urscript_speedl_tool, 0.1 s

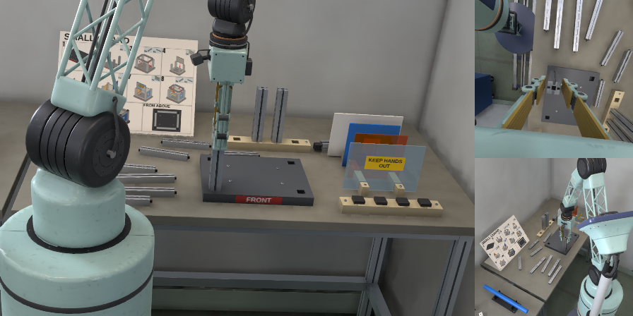R 23 713 1578, 0 100 0, -9 0 100, 46. Base. Camera 888, 4 44 90, 100 -9 0

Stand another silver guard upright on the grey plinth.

speedl(in_tool([-0.008, 0.012, -0.186, 0.00, 0.00, 0.00]), a=5)
rq_move(189)
set_base([0.000, 0.000, 0.00])
